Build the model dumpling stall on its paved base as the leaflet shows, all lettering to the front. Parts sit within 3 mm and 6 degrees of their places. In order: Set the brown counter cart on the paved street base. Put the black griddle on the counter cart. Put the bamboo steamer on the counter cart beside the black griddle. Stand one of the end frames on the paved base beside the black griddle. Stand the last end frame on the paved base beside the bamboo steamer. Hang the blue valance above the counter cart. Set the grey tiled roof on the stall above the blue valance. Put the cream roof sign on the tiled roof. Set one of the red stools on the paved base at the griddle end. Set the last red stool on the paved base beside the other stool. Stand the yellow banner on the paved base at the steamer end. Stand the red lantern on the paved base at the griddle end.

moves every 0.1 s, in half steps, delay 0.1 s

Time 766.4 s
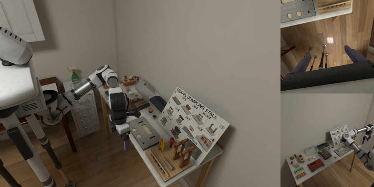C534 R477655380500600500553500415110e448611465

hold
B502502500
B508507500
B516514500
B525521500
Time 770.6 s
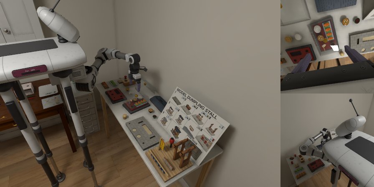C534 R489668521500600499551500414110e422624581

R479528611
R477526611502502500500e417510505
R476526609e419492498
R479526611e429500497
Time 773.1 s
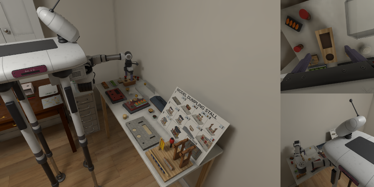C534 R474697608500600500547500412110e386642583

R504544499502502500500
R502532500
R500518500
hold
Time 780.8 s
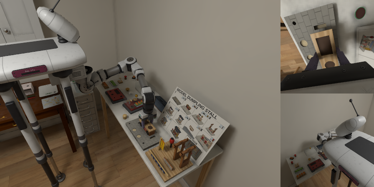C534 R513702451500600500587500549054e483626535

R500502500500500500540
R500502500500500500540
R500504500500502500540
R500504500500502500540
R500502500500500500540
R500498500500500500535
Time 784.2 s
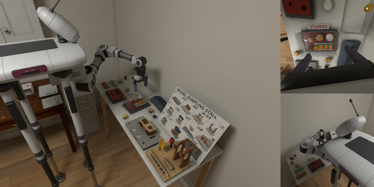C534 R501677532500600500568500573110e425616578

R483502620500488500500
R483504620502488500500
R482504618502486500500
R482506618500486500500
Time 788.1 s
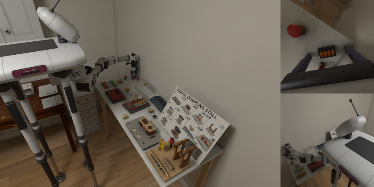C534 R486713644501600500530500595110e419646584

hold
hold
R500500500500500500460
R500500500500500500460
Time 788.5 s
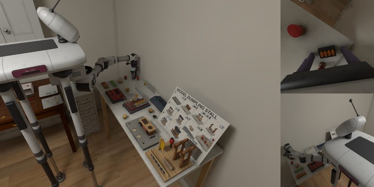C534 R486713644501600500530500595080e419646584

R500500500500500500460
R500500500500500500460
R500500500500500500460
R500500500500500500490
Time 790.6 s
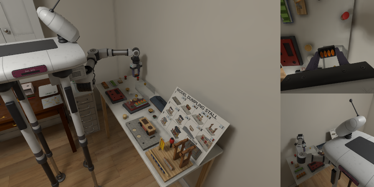C534 R492682595500600501580499561051e402627583

R516480384498542500500
R518484382498542500500
R518486382498542500500
R516488383498542500500
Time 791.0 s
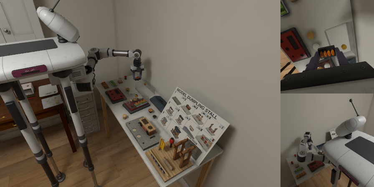C534 R495679572500600500594500535051e404625582

R516490383500542500500
R516492383500540500500
R516492383498542500500
R516494383498542500500
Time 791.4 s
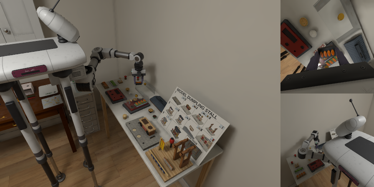C534 R498677548500600500600500507051e412623582

R516496383498542500500
R516498383500540498500
R516498383500542498500
R516500383500542500500
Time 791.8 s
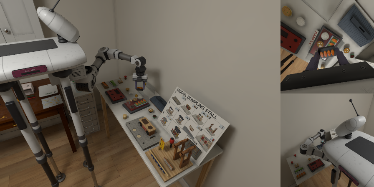C534 R500676525500600500598500478051e426622579

R516504383498542500500
R516510384498540500500
R516516384498540500500
R516522384500540500500
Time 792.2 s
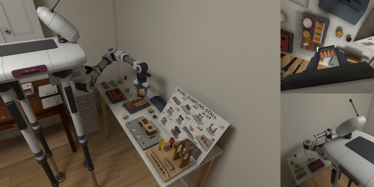C534 R503677501500600500587500451051e443621572

R514528385500540500500
R515532387500540500500
R513534389498540499500
R514536393498538499500
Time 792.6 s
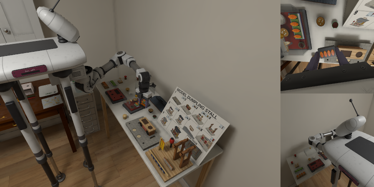C534 R506683478499600500570501429051e463623560

R513534404500534498500
R510530419500530500500
R508528442500522500500
R504528468
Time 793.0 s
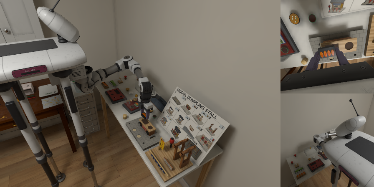C534 R508690460499600500552500415051e476627546

R501522487500504498500
R499510496
hold
R500500500
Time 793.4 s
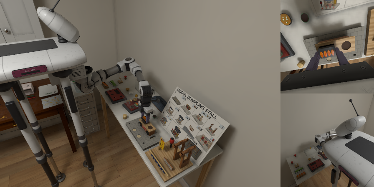C534 R509693457500600500549500413051e479629543

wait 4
R500502500
R502506500
R501510498499500502500
R501510498
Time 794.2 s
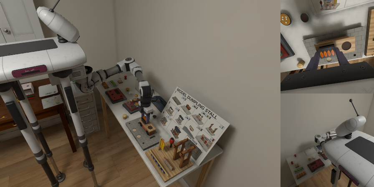C534 R509694457500600500549500413051e479630543

R500510500
R500510500
R500510500
R500510500
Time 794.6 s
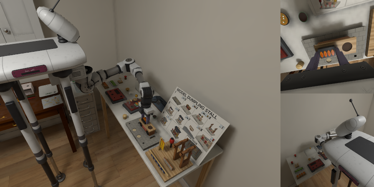C534 R509696457499600499549500413051e480631543

R500508500
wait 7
R500500500
hold
hold
hold
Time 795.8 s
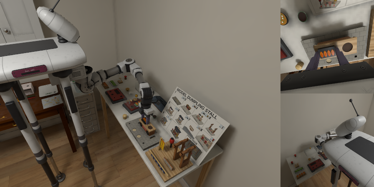C534 R509697457499600499549500413051e480631543

R500502500500500500540
R500502500500500500540
R500504500500500500540
R500502500500500500539
hold
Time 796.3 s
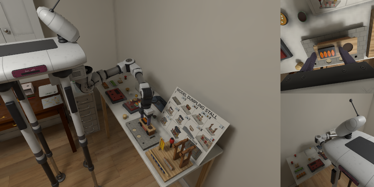C534 R509697457499600499549500413081e480632543

R500500500
hold
hold
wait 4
R500492500
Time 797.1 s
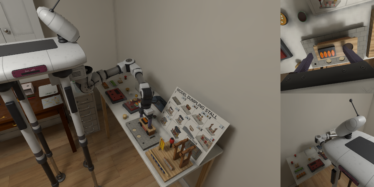C534 R509697457499600499549500413098e480632543

R500476500
R496458509500496500500
R487444528500488498500
R474438552500476500500
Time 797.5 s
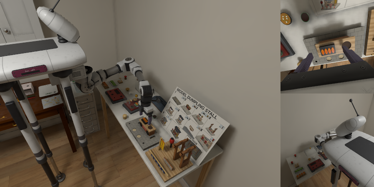C534 R509692458499600499551500414098e479629543

R465436573500468500500
R460440586500462500500
R455450592500460500500
R453462592500458502500
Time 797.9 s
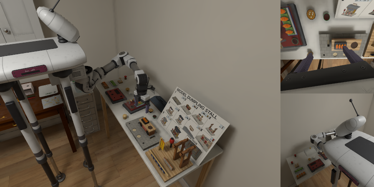C534 R502679473501600499569499428098e468622555

R453470592500458502500
R455476592500458502500
R455480592500460502500
R455484592500460502500
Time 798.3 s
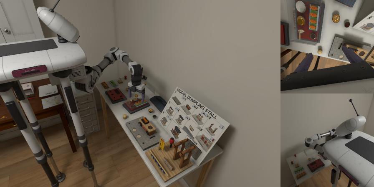C534 R492673491500600499587499451098e449618569

R456490594502458501500
R455496592500458502500
R457508589500460500500
R459518583500464500500
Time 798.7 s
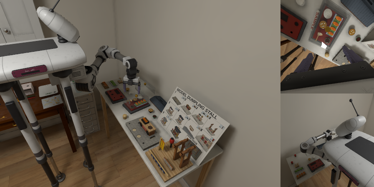C534 R484672510500600499597500477098e427618578

R464524571502468501500
R473524554500476502500
R484526533500486500500
R494524516500494500500
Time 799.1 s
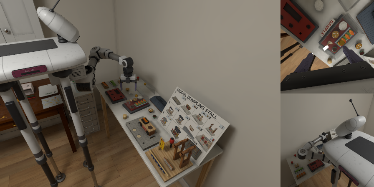C534 R477676523500600499600500497098e409622582

hold
R500504500
hold
hold
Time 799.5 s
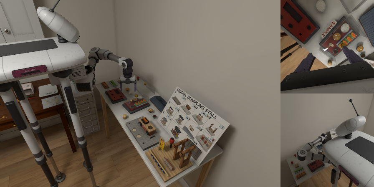C534 R477679524500600499600500499098e407623582

hold
B497497500
B491489500
B483480500
B476471499
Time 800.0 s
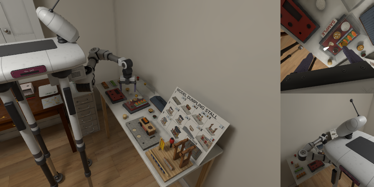C534 R476679521500600499600500499098e407623580

B471465499
B468461499
B466460500
B467462500
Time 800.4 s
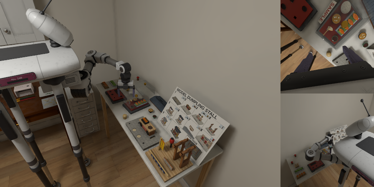C534 R474679502500600499600500499098e405623563

B470465500
B476471499
B482478499
B490488500
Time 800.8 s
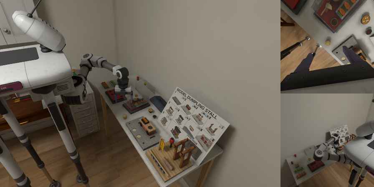C534 R471679484500600499600500498098e402623545

hold
hold
hold
hold
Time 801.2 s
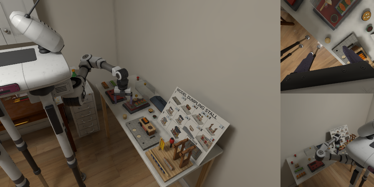C534 R471679483500600499600500498098e401623541

hold
hold
hold
R500504500
R502512501
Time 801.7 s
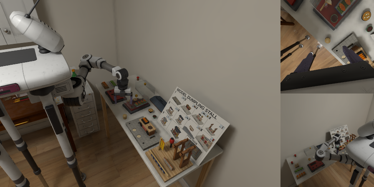C534 R471679482500600499600500498098e401623541

R503538503
R503566505502498500500
R503588503
R502594501
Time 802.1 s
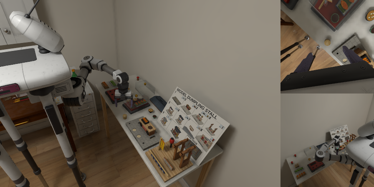C534 R471688483500600500600500499098e402626542

R502588500
R500576502
R500560500
R500548500
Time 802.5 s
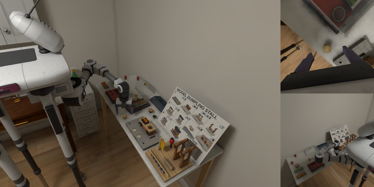C534 R472705483500600500600500499098e404634543

R500536500
R500528500
R500516500
hold
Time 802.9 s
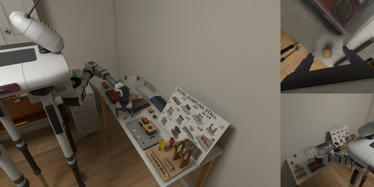C534 R472712483500600500600500499098e405638543

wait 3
R500500500500500500460
R500500500500500500460
R500500500500500500460
hold
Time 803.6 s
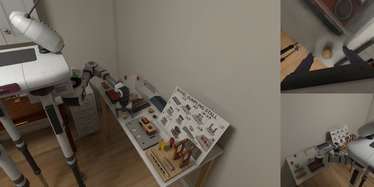C534 R472712483500600500600500499091e405639543

R500500500500500500460
R500500500500500500460
R500500500500500500460
R500500500500500500460
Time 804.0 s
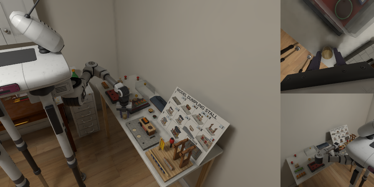C534 R472712483500600500600500499034e405639543

hold
hold
R500498500
R500488500
R500472500
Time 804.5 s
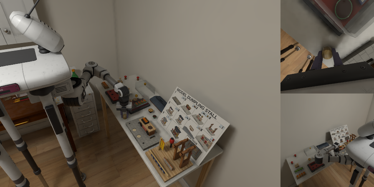C534 R472712483500600500600500499030e405639543

R502456500
R507444494500498500500
R526432479500492500500
R545426460500486500500
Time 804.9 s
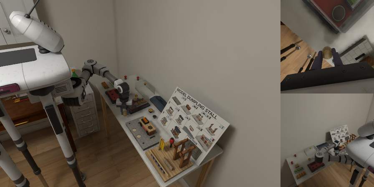C534 R472703483500600500600500500030e405634543

R564430443500480500500
R574440434500476500500
R583452427500474500500
R586462425500472500500
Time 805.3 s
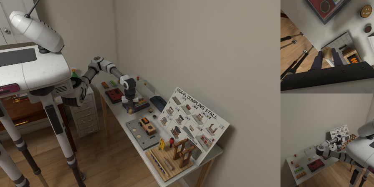C534 R485689471500600500599500515030e421626539

R588474422500470500500
R588482422500470498500
R588496422500472498500
R584510425500474498500
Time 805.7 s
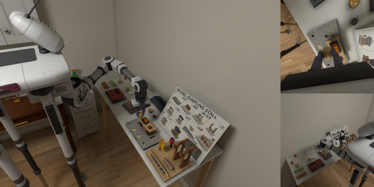C534 R503684455500600500594500535030e444621528

R573524436500478498500
R558530450500482498500
R536532470500488498500
R517530485
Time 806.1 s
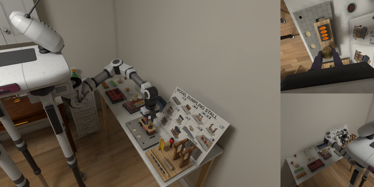C534 R516689443500600500588500548030e460622515

R505520497
hold
hold
hold
hold
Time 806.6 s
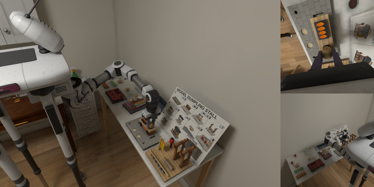C534 R518692442500600500587500549030e463624514

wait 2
R500502500
R498506500
R498510500498498500500
R500510500
R500510500
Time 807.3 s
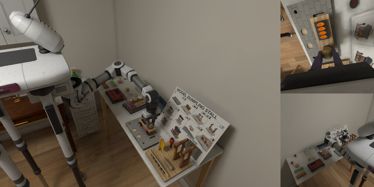C534 R517693442500600499587500550030e462625514

R500510500
R500512500
R500512500
hold
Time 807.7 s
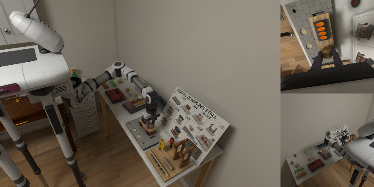C534 R517695442500600499587500550030e463626514

R500504500
hold
hold
hold
hold
hold
hold
R500500500
hold
hold
hold
R500500500500500500516
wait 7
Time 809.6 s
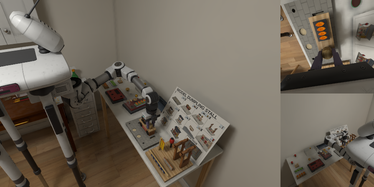C534 R517696442500600499587500550030e463626514

hold
hold
R500496500
R500482500
R500464500
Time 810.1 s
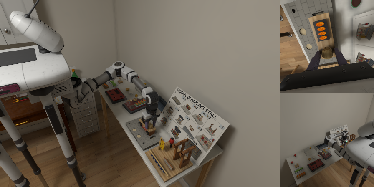C534 R517696442500600499587500550046e463626514

R501446498502502500500
R506436492502510501500
R515428478502522501500
R525424467505532503500
